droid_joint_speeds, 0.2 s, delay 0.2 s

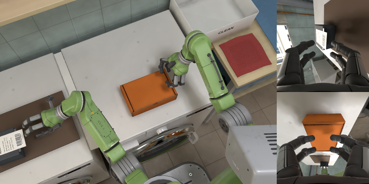R joints -3 -7 72 54 82 -146 -107, 526 -80 127, 5 37 -93, -100 4 -4, 36, tips 18 -26 131, 18 25 130, -18 26 130, -18 -26 130. L joints 12 7 34 67 -27 -103 99, 545 513 125, 6 88 -47, -3 -47 -88, 44, tips 19 30 147, 18 -30 147, -18 -30 147, -18 29 147. Torso joints 722. Base. Camera 103 255 1274, 33 -16 -93, -42 -91 0

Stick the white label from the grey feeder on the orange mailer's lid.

[0.00, 0.01, 0.04, -0.03, 0.02, -0.03, 0.03, 0.71, 0.000, 0.000, 0.000, 0.000, 0.000, 0.000, 0.000, 0.000, 0.000, 0.000, 0.000, 0.000, 0.07, 0.06, -0.14, -0.24, -0.40, 0.39, 0.12, 0.75, 0.000, -0.013, 0.000, 0.000, 0.009, 0.000, 0.000, 0.009, 0.000, 0.000, -0.009, 0.000, -0.011, 0.000, 0.000, 0.00]
